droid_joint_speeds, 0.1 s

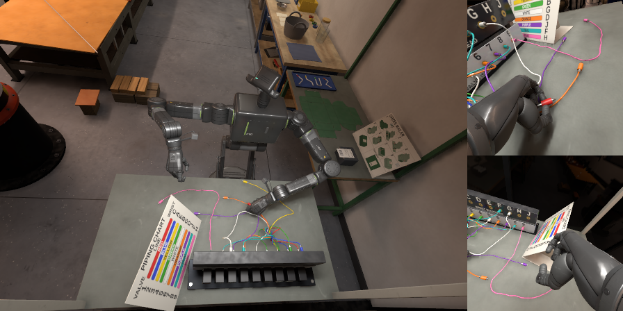R joints 112 95 -85 122 93 -72 46, 374 -372 1163, 7 36 -93, 98 -17 0, 15, tips 17 26 106, 17 68 108, 7 43 74, -10 40 66, -22 39 60. L joints 73 35 -99 103 72 -33 30, 400 -6 865, -26 -24 -93, -68 73 0, 2, tips 17 -34 106, 18 -57 108, 7 -44 67, -10 -41 60, -21 -40 54. Torso joints 337. Base. Camera 865 -300 2057, -56 14 -81, 3 99 15

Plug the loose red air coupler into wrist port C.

[0.00, 0.00, 0.00, 0.00, 0.00, 0.00, 0.00, 0.85, 0.000, 0.000, 0.000, 0.000, 0.000, 0.000, 0.000, 0.000, 0.000, 0.000, 0.000, 0.000, 0.000, 0.000, 0.000, 0.03, 0.03, 0.03, 0.06, 0.01, -0.04, 0.03, 1.00, 0.000, 0.000, 0.000, 0.000, 0.000, 0.000, 0.000, 0.000, 0.000, 0.000, 0.000, 0.000, 0.000, 0.000, 0.000, 0.000, 0.000, 0.000, 0.00]
